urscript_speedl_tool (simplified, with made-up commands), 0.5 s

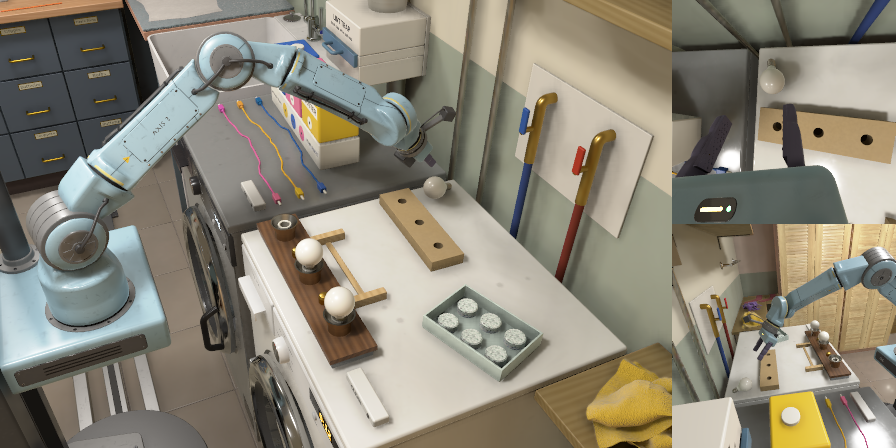R 198 732 1170, 49 75 44, 60 7 -80, 64. Base. Camera 883, 0 61 79, 100 0 0

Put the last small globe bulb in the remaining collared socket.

speedl(in_tool([-0.034, -0.005, 0.148, 0.01, 0.16, -0.17]), a=5)
rq_move(29)
set_base([0.000, 0.000, 0.000])
